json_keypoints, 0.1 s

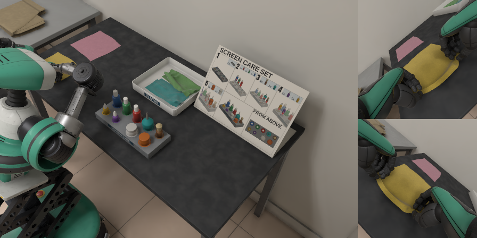R 411 233 14, 4 10 -99, 98 17 6, 4, tips 16 39 123, 21 57 124, 4 59 124, -12 56 121, -28 58 109. L 418 385 14, 1 -10 -99, -97 25 -4, 2, tips 16 -41 122, 21 -56 124, 4 -60 124, -13 -55 122, -27 -57 110. Base. Camera -169 -1016 1124, 52 41 -75, 63 -78 1
{"right": {"points": [406.8, 220.4, 133.5, 399.5, 230.9, 13.5, 423.4, 235.1, 14.9], "thumb": [15.8, 38.9, 122.8], "index": [20.8, 57.5, 124.3], "middle": [4.0, 58.9, 124.3], "ring": [-12.1, 55.9, 121.2], "little": [-28.0, 58.4, 109.3]}, "left": {"points": [416.5, 397.7, 133.4, 407.3, 388.0, 13.6, 428.5, 382.5, 14.4], "thumb": [15.8, -40.9, 122.4], "index": [20.8, -56.1, 123.9], "middle": [4.0, -59.6, 123.8], "ring": [-12.6, -55.2, 121.6], "little": [-27.5, -57.4, 109.5]}, "base": [0.0, 0.0, 0.000]}

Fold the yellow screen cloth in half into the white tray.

{"right": {"points": [406.5, 219.9, 132.2, 400.4, 230.6, 12.4, 421.6, 234.4, 13.6], "thumb": [15.8, 40.8, 122.8], "index": [20.8, 56.7, 124.3], "middle": [4.0, 59.7, 124.4], "ring": [-12.1, 55.8, 122.2], "little": [-27.0, 56.3, 109.3]}, "left": {"points": [416.3, 398.8, 132.0, 406.6, 389.0, 12.2, 428.5, 383.3, 13.0], "thumb": [15.8, -40.0, 123.4], "index": [20.8, -57.0, 124.9], "middle": [4.0, -59.7, 124.8], "ring": [-12.6, -56.1, 121.6], "little": [-27.6, -57.7, 109.5]}, "base": [0.0, 0.1, 0.000]}
